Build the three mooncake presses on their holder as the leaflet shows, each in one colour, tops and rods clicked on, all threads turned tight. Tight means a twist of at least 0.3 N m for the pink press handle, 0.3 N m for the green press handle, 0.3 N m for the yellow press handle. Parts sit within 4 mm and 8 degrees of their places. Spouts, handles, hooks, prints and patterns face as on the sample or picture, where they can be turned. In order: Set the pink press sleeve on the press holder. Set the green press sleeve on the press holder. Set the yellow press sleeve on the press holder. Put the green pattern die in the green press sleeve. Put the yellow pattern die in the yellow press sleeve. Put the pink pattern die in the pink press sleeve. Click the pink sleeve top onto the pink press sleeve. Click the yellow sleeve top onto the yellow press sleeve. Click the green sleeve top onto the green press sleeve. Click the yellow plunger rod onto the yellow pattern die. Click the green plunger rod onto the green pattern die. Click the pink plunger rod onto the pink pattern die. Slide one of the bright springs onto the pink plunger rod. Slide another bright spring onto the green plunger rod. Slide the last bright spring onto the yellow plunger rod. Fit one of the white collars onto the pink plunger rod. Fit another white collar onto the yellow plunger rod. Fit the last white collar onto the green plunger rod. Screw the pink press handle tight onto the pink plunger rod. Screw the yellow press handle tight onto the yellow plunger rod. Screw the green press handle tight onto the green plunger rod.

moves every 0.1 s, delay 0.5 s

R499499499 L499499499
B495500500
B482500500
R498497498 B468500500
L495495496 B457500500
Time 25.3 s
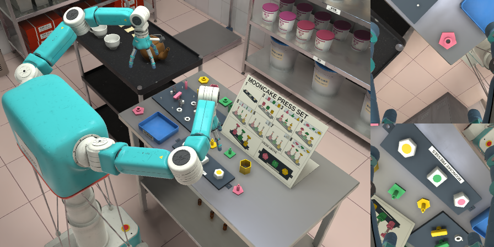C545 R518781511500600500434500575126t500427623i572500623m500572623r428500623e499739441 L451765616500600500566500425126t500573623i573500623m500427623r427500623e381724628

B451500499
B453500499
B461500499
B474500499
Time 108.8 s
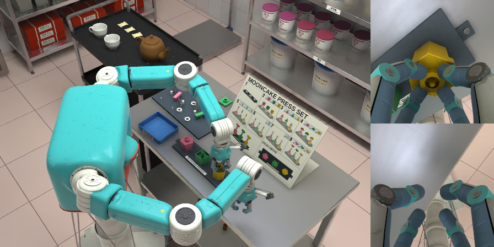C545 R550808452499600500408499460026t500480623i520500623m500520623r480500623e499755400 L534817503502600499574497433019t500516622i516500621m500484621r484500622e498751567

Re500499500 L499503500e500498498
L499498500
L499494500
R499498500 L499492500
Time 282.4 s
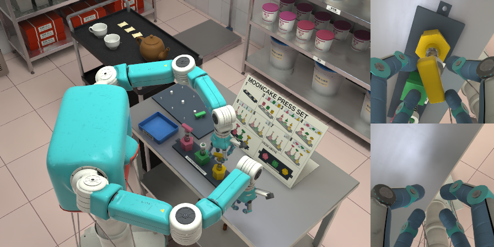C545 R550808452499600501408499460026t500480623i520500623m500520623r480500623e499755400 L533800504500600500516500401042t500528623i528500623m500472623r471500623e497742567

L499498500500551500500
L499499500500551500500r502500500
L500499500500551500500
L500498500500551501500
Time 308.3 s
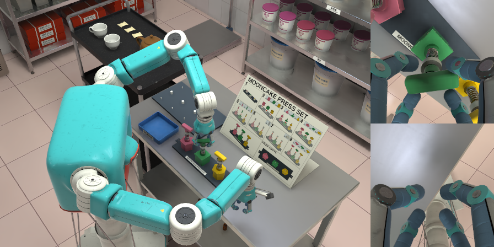C545 R550808452499600501408499460026t500480623i520500623m500520623r480500623e499755400 L517800523500600501576500565042t500528623i528500623m500472623r472500623e490726587

L499498501500550500500
L499498500500550500500
L499499500500550500500m500501500
L499499500500550500500t500499500
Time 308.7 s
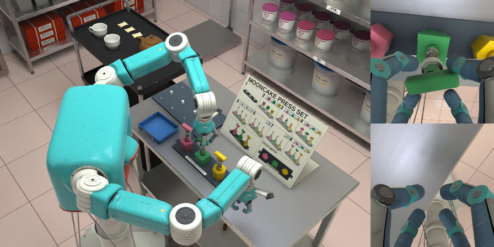C545 R550808452499600500408499460026t500480623i520500623m500520623r480500623e499755400 L517800523500600500600500491043t500528623i528500623m500472623r472500623e491730589

L499499501500550500500
L499498501500550500500e501506502
L499499501500550500500m500501499
L499499500500550501500
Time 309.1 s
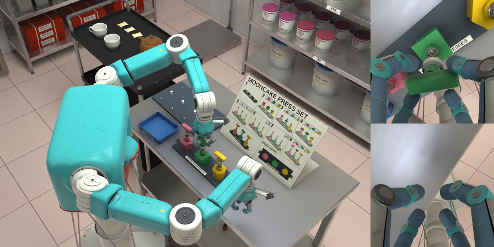C545 R550808452499600500408499460026t500480623i520500623m500520623r480500623e499755400 L517800523500600500566500425044t500529623i528500623m500471624r472500623e491733590

L499499500500550501500e501504500
L500498500500550500500
L500498500500550500500t500499500
L499499500500550500500
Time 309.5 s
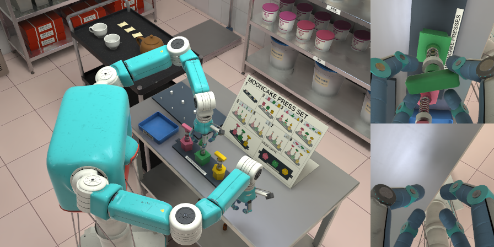C545 R550808452499600500408499460026t500480623i520500623m500520623r480500623e499755400 L517800523501600501497501400043t500528623i528500623m500472624r472500623e492736591

L499499500500550500500
L499499500500550501500
L500498500500550501500e501503499
L500499500500550500500
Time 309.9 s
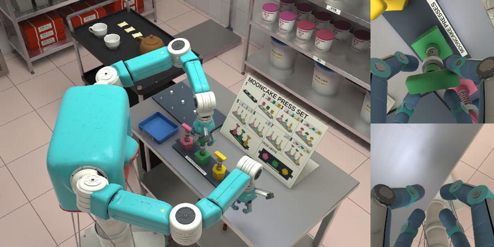C545 R550808452499600500408500460026t500480623i520500623m500520623r480500623e499755400 L517800523500600501429501430043t500529623i528500623m500472623r472500623e492739591

L499499500499550500500
L499499500500548500500
L499498500500539500500
L499498499500527500500t500499499
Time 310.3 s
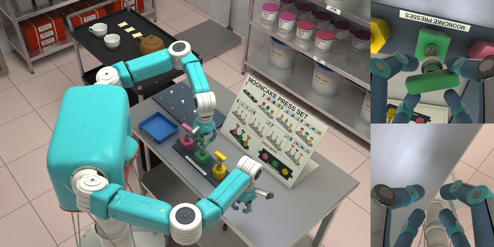C545 R550808452499600500408499460026t500480623i520500623m500520623r480500623e499755400 L517800524500600501400500497043t500528623i528500623m500472623r472500623e493742591

L499495500500508500500
L499491500500492500500
L499487500500485500500t500499500m500501500
L499485500500483500500
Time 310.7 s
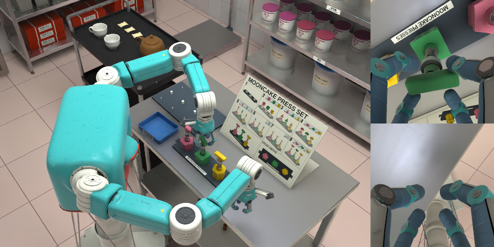C545 R550808452499600500408499460026t500480623i520500623m500520623r480500623e499755400 L517800524500600501423500564043t500528623i528500623m500472623r472500623e493744592

L499489500500480500500t500501500m500499500
L499496500500475500500t500501500m500499500e499494499
L499499500500464500500e498491500
L499498500500454499500
